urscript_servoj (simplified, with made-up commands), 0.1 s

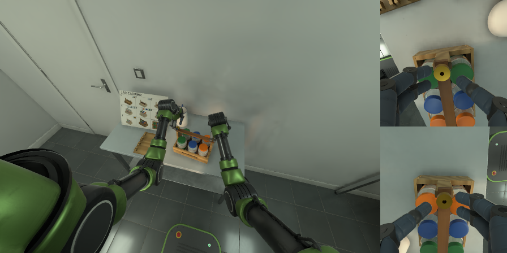R joints -25 30 78 -17 -72 -155, 662 11 218, 0 0 -100, -100 1 0, 33, tips 0 -26 145, 12 25 147, -12 25 147. L joints 7 29 81 18 -73 153, 695 261 216, 0 0 -100, 93 -36 0, 34, tips 0 26 146, 12 -25 146, -12 -24 147. Torso joints 773. Base. Head 15 49. Camera 111 21 935, 63 17 -76, 26 -97 0
right: servoj([-0.4294, 0.5284, 1.3674, -0.2933, -1.2579, -2.7072])
right: rq_move(187)
right: set_thumb([0.000, -0.026, 0.145])
right: set_index([0.012, 0.025, 0.147])
right: set_middle([-0.012, 0.025, 0.147])
left: servoj([0.1183, 0.5010, 1.4076, 0.3164, -1.2804, 2.6674])
left: rq_move(186)
left: set_thumb([0.000, 0.026, 0.146])
left: set_index([0.012, -0.025, 0.146])
left: set_middle([-0.012, -0.024, 0.147])
set_torso([0.773])
set_base([0.000, 0.000, 0.0000])
set_head([0.2580, 0.8588])

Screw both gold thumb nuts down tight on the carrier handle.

right: servoj([-0.4304, 0.5235, 1.3582, -0.2953, -1.2448, -2.7018])
right: set_index([0.012, 0.024, 0.147])
right: set_middle([-0.012, 0.025, 0.146])
left: servoj([0.1192, 0.4989, 1.3960, 0.3184, -1.2680, 2.6621])
left: rq_move(189)
left: set_thumb([0.000, 0.024, 0.146])
left: set_middle([-0.012, -0.023, 0.147])
set_base([0.000, 0.000, -0.0002])
set_head([0.2565, 0.8593])
